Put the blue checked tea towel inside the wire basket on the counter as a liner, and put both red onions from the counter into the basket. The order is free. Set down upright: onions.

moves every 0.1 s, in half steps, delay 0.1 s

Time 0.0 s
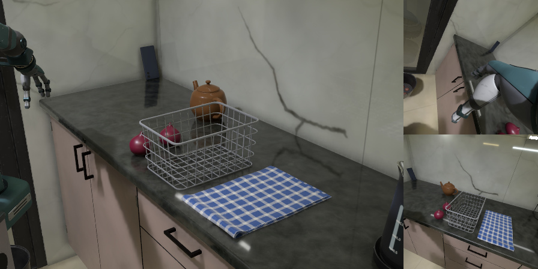C523 R360624626499600500516500599096t515488623i521606624m504606625e347543514

hold
R512498499500502500500
R530496497501506498500
R556492493501514498500
R585488489500518496500
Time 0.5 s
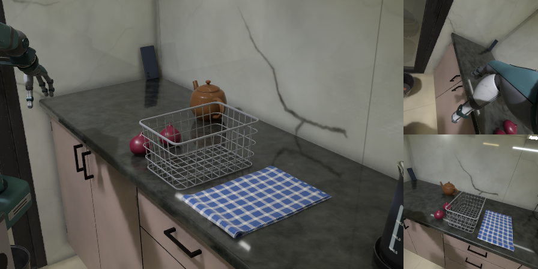C523 R364624626500600501520499598096t515488623i521606624m504606625e346544514

R602486486501522494500
R611488484501524494500
R615488481499524493500
R617488478499522493500
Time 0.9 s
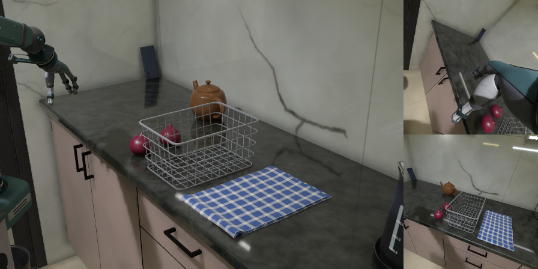C523 R385621623503600501535498594096t515488623i521606624m504606625e344543516

R617486473499522493500
R615488468497522492500
R614490465497520492500
R614492461498520490500
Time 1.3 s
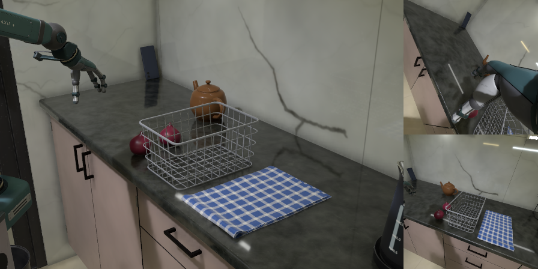C523 R408618618508600498550498587096t515488623i521606624m504606625e343543522

R612492455498518490500
R611492453497518492500
R609494447495518491500
R607496442495516491500
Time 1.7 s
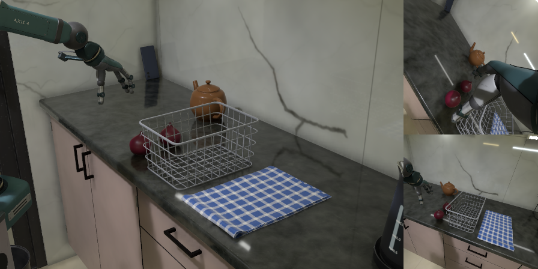C523 R430616610513599495561496579096t515488623i521606624m504606625e346542528

R602496438495516491500
R599496436495516491500
R597498431494516493500
R596500428493514492500
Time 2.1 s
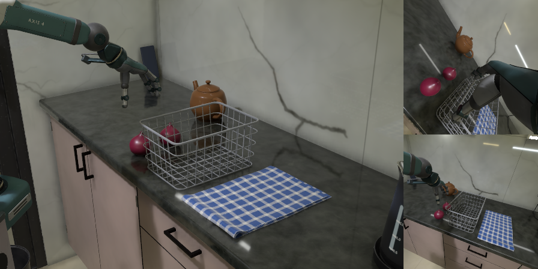C523 R451616598517598490569495572096t515488623i521606624m504606625e352542532

R591502424493514492500
R589502420494514490500
R584502416493514492500
R580504414493512492500
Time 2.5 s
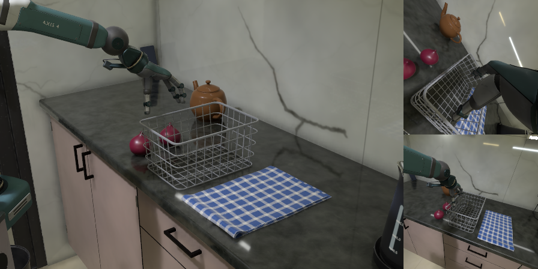C523 R469616582520597484576494565096t515488623i521606624m504606625e359543535

R579506413493512492500
R579506411492512494500
R578506411492510494500
R578506411492510494500
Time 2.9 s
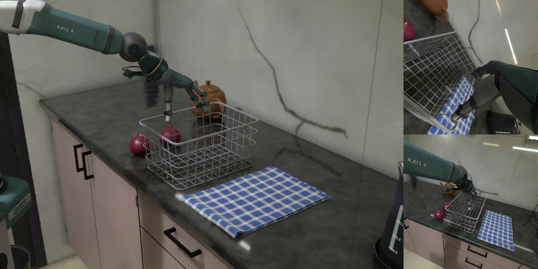C523 R485617565522595477581495558096t515488623i521606624m504606625e368544536

R577508412492510494500
R577510412492508494500
R575520416491508496500
R571532419491508496500
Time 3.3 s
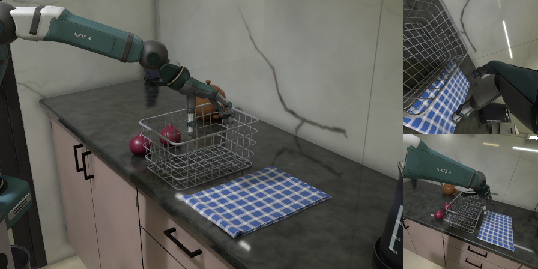C523 R502619547524592470585495553096t515488623i521606624m504606625e380548534

R568550426493506497500
R562566434495506497500
R553580448497506496500
R544588459497504496500
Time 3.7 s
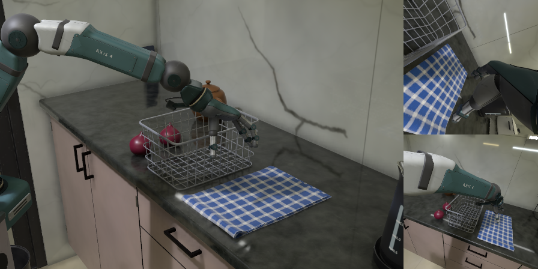C523 R515630532523591465587496549096t515488623i521606624m504606625e394554532

R532580471499504497500
R520562481
R511536490
R504514497
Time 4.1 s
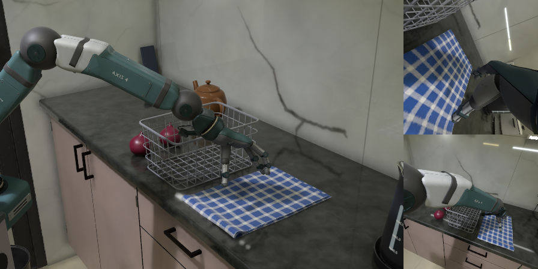C523 R522645527524590464588495547096t515488623i521606624m504606625e404561530

R500502500500500500500
hold
hold
R502510501
R506524501
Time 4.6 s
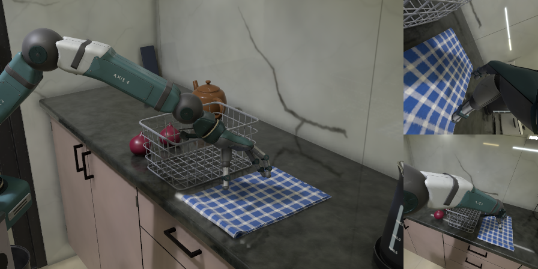C523 R522646527524590464588495546096t515488623i521606624m504606625e405562530

R513544500
R516558499
R513556500
R506544501
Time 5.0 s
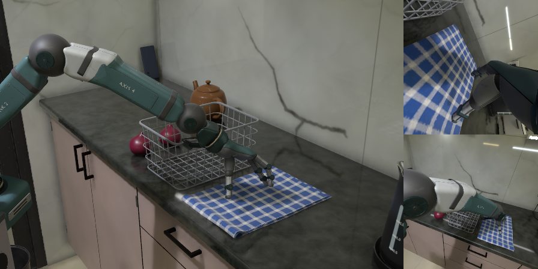C523 R524654526523590464588496546096t515488623i521606624m504606625e409566530

R499532502
R497526501
R500518500
hold
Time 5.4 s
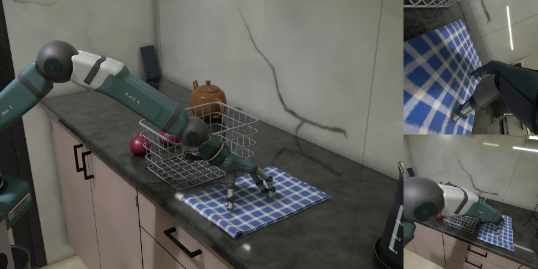C523 R525662527524590464588496546096t515488623i521606624m504606625e412570530

hold
hold
Rt500501500i500499500m500499500
R499502502t500505501i500495501m500495500
Ri500493501
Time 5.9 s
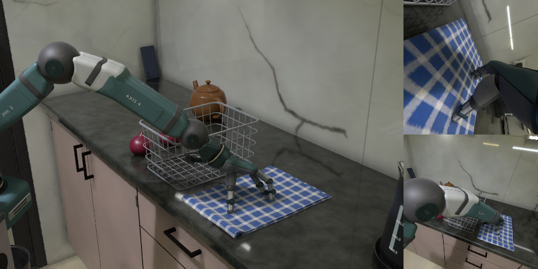C523 R525663526523590464588496546096t515488623i521605624m504606625e413570530

Rt500510502i500493501m500495500
Rt501509501i500494500m500495500
Ri500495500m500495500
Rt501505500i500495500m500495500
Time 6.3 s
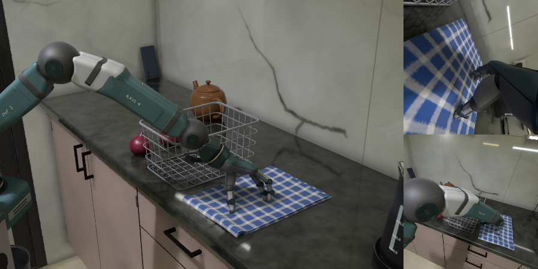C523 R525663526523590464588496546089t514495624i521597625m504600625e413570530

Rt501506500i500495500m500495500
Rt501507500i500495500m500495500
Rt501507500i500495500m500495500
Rt501507500i500494500m500495500
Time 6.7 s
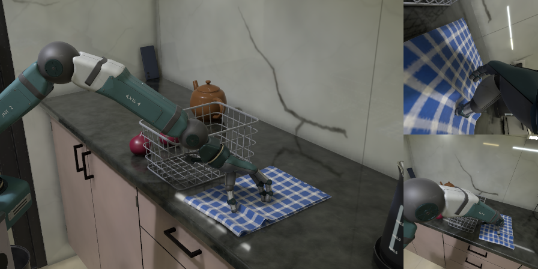C523 R525663526523590464588496547077t514500624i521591625m504593625e413570530

Rt502507501i500494500m500495500
Rt502507501i500494500m500495500
Ri500495500m500495500
R502504501i500495500m500495500
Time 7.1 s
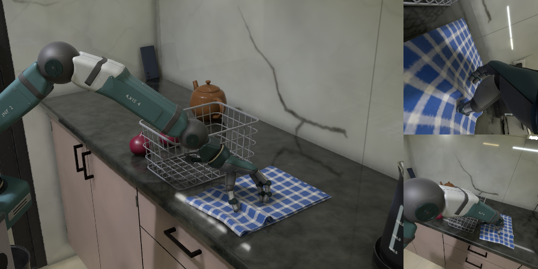C523 R525663526523590464588496547066t514506624i521585625m504587625e413570530

Ri501495500m500495500
Rt501504500i501495500m500495500
Ri500495500m500495500
Rt501505500i500495500m500495500
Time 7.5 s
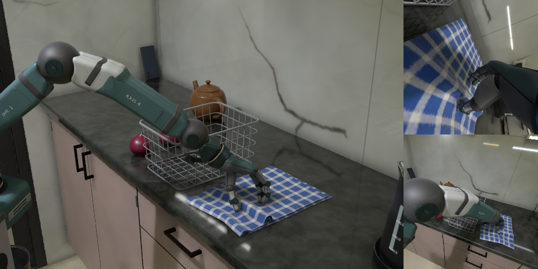C523 R525663526524590464588496547059t514507624i521580625m504581625e413570530

R499504502t502505500i500495500m500495500
Rt502505500i500495500m500495500
Rt502505500i500495500m500495500
Rt501505500i500495500m500495500
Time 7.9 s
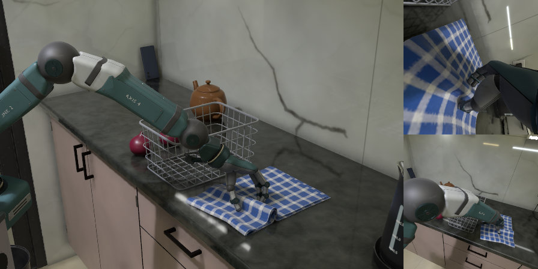C523 R525663526524590464588495546049t514511624i521576625m504575625e413570530

Rt501505500i500495500m500495500
Rt501505500i500495500m500495500
Rt501505500i500495500m500495500
Rt501505500i501494500m500495500
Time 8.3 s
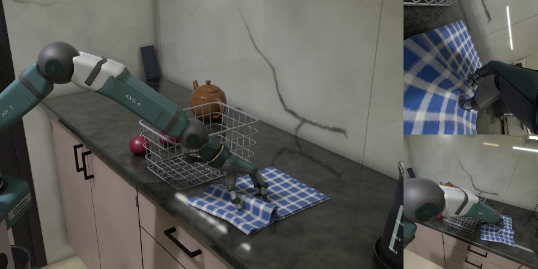C523 R525663527524590464588495546040t514515624i521572626m504568625e413570530

Rt501505500i501494500m500495500
Rt501506500i500493500m500495500
Rt501506500i500493499m500495500
Rt501506500i500492499m500495500
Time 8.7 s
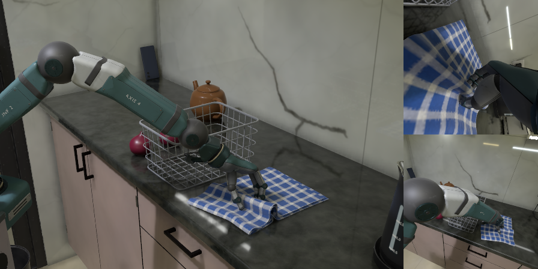C523 R525663527524590464588495546030t514520624i521568626m504562625e413570530

Rt501506500i500492499m500495500
Rt500506500m500495500
Rt500506500i500499500m500495500
Rt500506500m500494500
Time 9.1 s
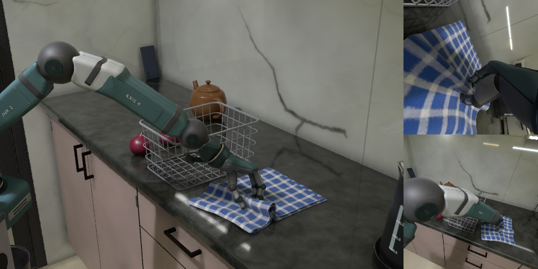C523 R525663527524590464588495546018t515526625i521562626m504556626e413570530

Rt500507500m500494500
Rt501507499m500494499
Rt501508500m500494499
Rt501508499
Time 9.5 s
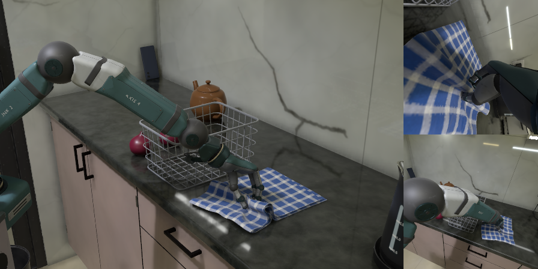C523 R525663527524590464588495546011t514531625i521562626m504551627e413570530

Rt502511497i500493498m500495497
Rt503523491i500484495m501490494
Rt505533485i499478491m501486492
Rt505533484i499481491
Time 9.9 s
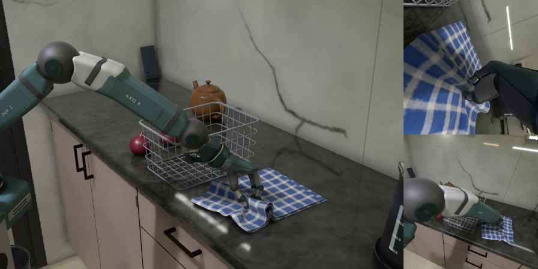C523 R525663527524590464588495547004t514535625i521557625m504550626e413570530

Rt505533485i500484493
hold
Rm501485492
hold
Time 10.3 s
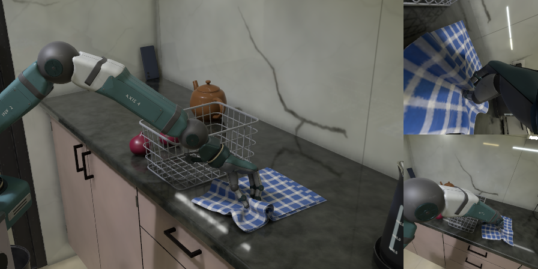C523 R525662526524590464588495547002t515535625i523552624m505551627e413570530

Rt504534484
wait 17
R499506502
hold
R500504500
hold
hold
hold
R498502499
hold
R500502500
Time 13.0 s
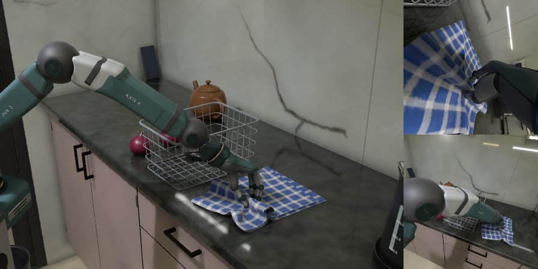C523 R525662526524590464588495546001t516535625i524552624m503550627e412570530

hold
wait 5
R499488502
R499470502
R500450500
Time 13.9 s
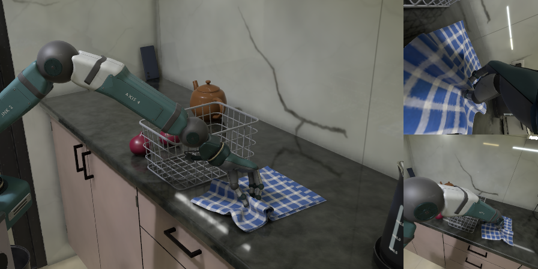C523 R525661527523590464588496547001t516535625i524552624m503550627e412570530

R500438500
R501432498
R500430500
R500430500
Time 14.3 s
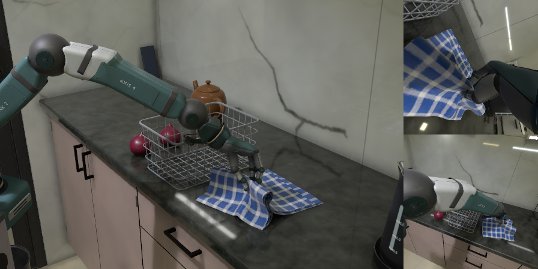C523 R525648527524590464588495547001t516535625i524552624m503550627e408565530

R500434500
R500446500
R500460500
R500478500
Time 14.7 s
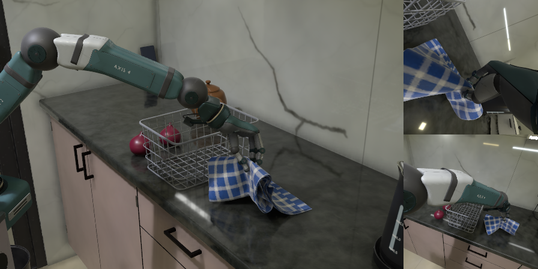C523 R525635527524590464588495547001t516535625i525552624m503550627e404562530

hold
hold
hold
hold
